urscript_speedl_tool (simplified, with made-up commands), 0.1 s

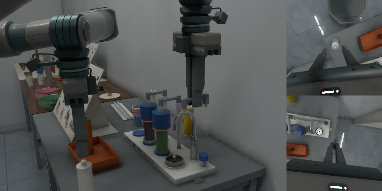R 118 215 695, 0 100 0, 44 0 -90, 10. L -154 292 632, 1 100 0, -21 0 98, 61. Base. Camera 468, -1 27 96, 100 4 0

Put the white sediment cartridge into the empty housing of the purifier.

right: speedl(in_tool([0.000, 0.000, 0.000, 0.00, 0.00, 0.00]), a=5)
right: rq_move(254)
left: speedl(in_tool([0.003, 0.014, 0.039, -0.02, 0.02, -0.01]), a=5)
left: rq_move(142)
set_base([0.000, 0.000, 0.00])
